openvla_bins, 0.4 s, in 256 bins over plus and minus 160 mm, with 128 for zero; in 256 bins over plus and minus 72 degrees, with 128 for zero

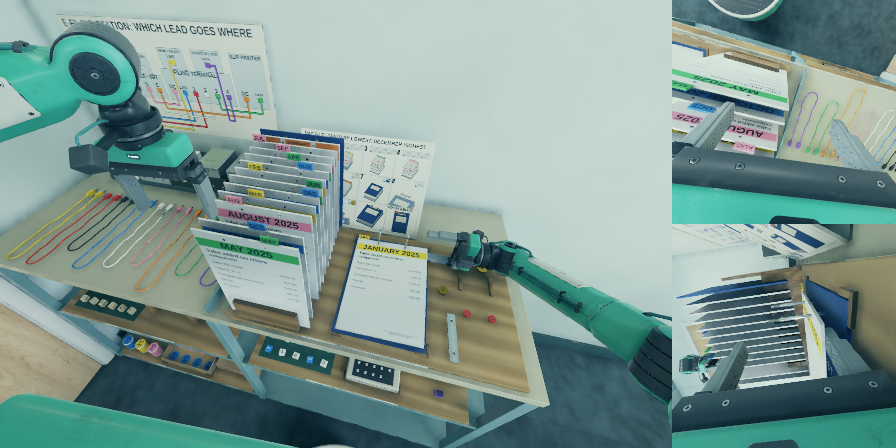R 263 62 793, -97 -16 21, 4 69 73, 87. L -260 -29 455, 0 71 70, -99 -11 11, 110. Base. Camera 680, 0 -71 -70

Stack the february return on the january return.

146 129 122 129 128 128 192 128 128 128 128 128 128 255 128 128 128
